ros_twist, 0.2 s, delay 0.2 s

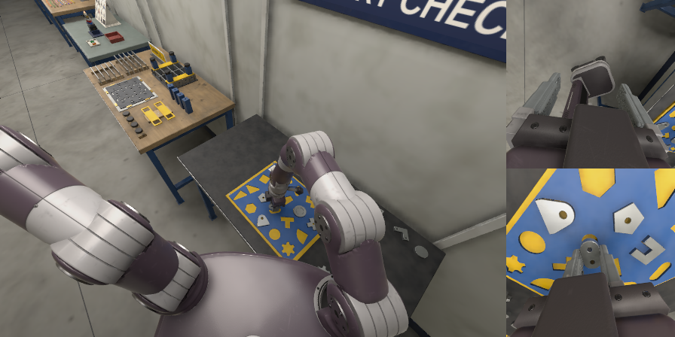R 426 -31 61, 0 0 -100, 95 31 0, 29. L 169 461 195, 0 0 -100, 84 -54 0, 94. Base. Camera 15 12 877, 59 8 -80, 13 -99 0

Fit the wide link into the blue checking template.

right_twist: {linear: {x: 0.001, y: -0.007, z: -0.058}, angular: {x: 0.00, y: 0.00, z: 0.00}}
right_gripper: {position: 0.020}
left_twist: {linear: {x: 0.000, y: 0.000, z: 0.000}, angular: {x: 0.00, y: 0.00, z: 0.00}}
left_gripper: {position: 0.094}
cmd_vel: {linear: {x: 0.000, y: 0.000}, angular: {z: 0.00}}
